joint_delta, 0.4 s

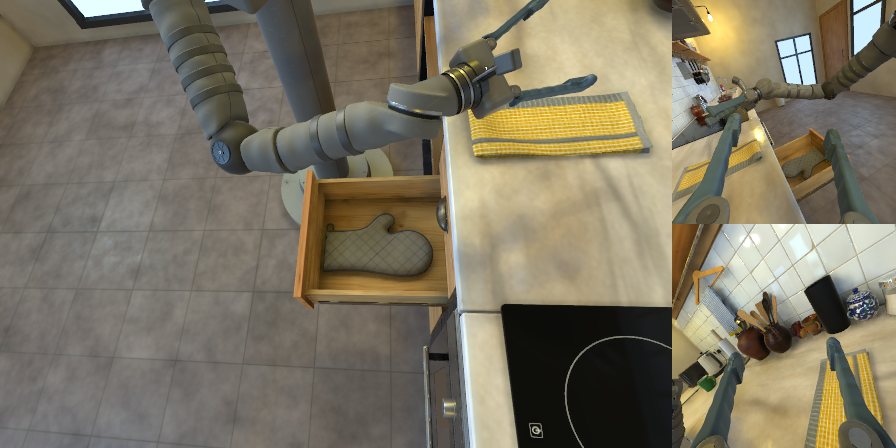R joints 44 29 -36 92 -89 44 -36, 667 -17 545, 43 90 -4, 82 -41 -40, 124. L joints 0 28 11 139 -103 82 -84, 379 112 554, 27 -96 -7, -89 -22 -41, 124. Camera 755 -553 976, -37 23 -90, 77 62 -16

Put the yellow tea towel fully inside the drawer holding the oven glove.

R665440305414229688683500 L500500500500501500499500
